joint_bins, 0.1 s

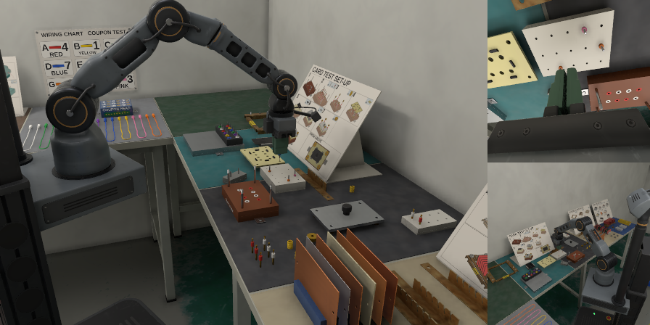R joints 31 45 82 0 53 -4, 521 -276 104, 0 0 -100, -45 -89 0, 2. Torso joints 523. Base. Camera -333 -1030 557, 63 67 -40, 73 -69 -1

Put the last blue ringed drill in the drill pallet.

120 125 134 128 125 136 0 128 128 128 128
